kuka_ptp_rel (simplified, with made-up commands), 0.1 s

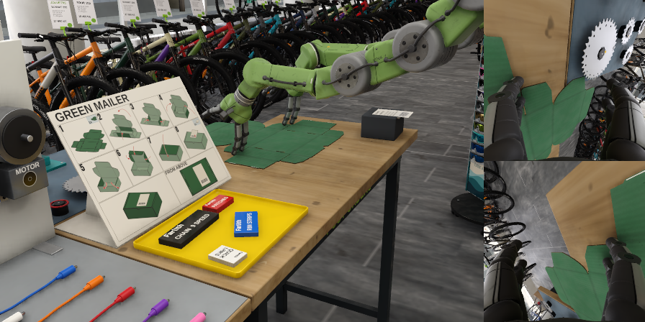R joints 10 38 22 28 162 60 -3, 797 -328 900, 60 -13 -79, -73 34 -60, 126, tips 18 -74 147, 18 73 147, -18 74 147, -18 -74 147. L joints -12 41 13 38 162 61 -3, 796 45 901, 62 -11 -78, 79 4 62, 126, tips 18 74 147, 18 -72 147, -18 -75 146, -18 74 147. Torso joints 741. Base. Camera -56 1276 1341, 51 -80 -34, -85 -53 -4

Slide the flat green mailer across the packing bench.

R: PTP_REL {A1 -0.45, A2 0.07, A3 -0.82, A4 2.39, A5 -0.20, A6 5.00, A7 -3.76}
L: PTP_REL {A1 0.97, A2 -4.45, A3 3.43, A4 3.74, A5 0.25, A6 4.05, A7 -3.89}
SET_torso({t1 -3.2})
